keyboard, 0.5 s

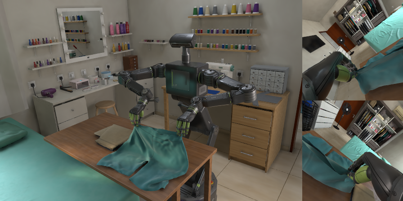R -126 668 1404, -14 97 -21, -55 -25 -79, 1, tips 17 36 124, 23 51 126, 4 54 124, -12 44 120, -27 49 110. L 130 646 1213, -26 90 -35, 55 44 71, 0, tips 16 -37 125, 22 -50 125, 8 -50 127, -13 -47 121, -28 -49 109. Base. Camera 1644, -2 34 94, 100 5 0

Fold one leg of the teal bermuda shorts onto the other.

R> d26 f44 w32 i3 l2 x1 L> d27 f45 w34 i3 l2
